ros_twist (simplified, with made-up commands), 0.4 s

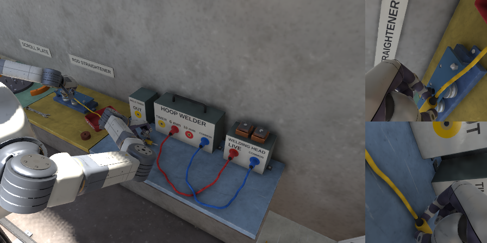R 561 89 14, 22 -50 -84, 92 38 2, 6, tips 14 32 125, 15 62 126, 6 43 74, -10 40 66, -22 39 60. L 404 520 128, -13 53 -84, -96 -26 -2, 5, tips 14 -33 124, 16 -61 125, 7 -45 63, -10 -42 56, -22 -42 51. Base. Camera 61 -705 853, 53 58 -62, 74 -67 1

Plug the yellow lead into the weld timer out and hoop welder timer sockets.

right_twist: {linear: {x: 0.000, y: 0.000, z: 0.021}, angular: {x: 0.00, y: 0.00, z: 0.00}}
right_gripper: {position: 0.000}
right_thumb: {thumb_x: 0.004, thumb_y: 0.024, thumb_z: -0.011}
right_index: {index_x: 0.003, index_y: -0.023, index_z: -0.011}
right_middle: {middle_x: 0.001, middle_y: 0.000, middle_z: -0.006}
right_ring: {ring_x: 0.000, ring_y: 0.000, ring_z: -0.006}
right_little: {little_x: 0.002, little_y: 0.000, little_z: -0.008}
left_twist: {linear: {x: 0.006, y: -0.016, z: 0.000}, angular: {x: 0.00, y: 0.00, z: -0.07}}
left_gripper: {position: 0.000}
left_thumb: {thumb_x: 0.000, thumb_y: 0.000, thumb_z: 0.000}
left_index: {index_x: 0.000, index_y: 0.000, index_z: 0.000}
left_middle: {middle_x: 0.000, middle_y: 0.000, middle_z: 0.000}
left_ring: {ring_x: 0.000, ring_y: 0.000, ring_z: 0.000}
left_little: {little_x: 0.000, little_y: 0.000, little_z: 0.000}
cmd_vel: {linear: {x: 0.000, y: 0.000}, angular: {z: 0.000}}
